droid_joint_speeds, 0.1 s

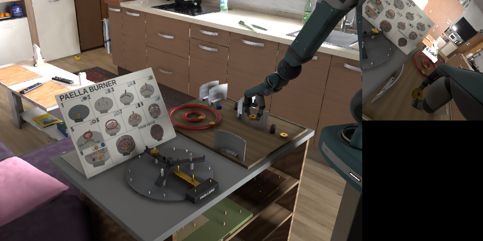R joints 64 7 145 -10 -1, 246 -341 162, -1 0 -100, 46 -89 0, 15, tips 15 23 124, 16 63 124, 6 45 63. Torso joints 653. Base. Camera 778 742 751, -21 -86 -46, -97 23 1

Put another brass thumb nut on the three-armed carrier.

[-0.55, 0.11, -0.21, 0.16, -0.02, 1.00, 0.000, 0.000, 0.000, 0.000, 0.000, 0.000, 0.000, 0.000, 0.000, 0.000, 0.000, 0.000, 0.00]
